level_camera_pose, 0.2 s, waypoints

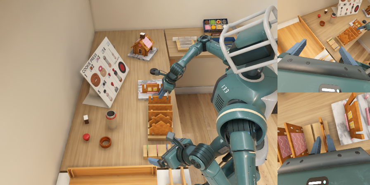R 92 998 1108, -42 91 1, 3 0 100, 20. L 60 774 549, -51 65 57, 74 -2 68, 110. Base. Camera 1092, -3 66 75, 100 4 0
R523749527458591501503500600020 L515694387449565557574498568110 B500500500

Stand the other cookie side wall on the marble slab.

R522754527458591501503500600020
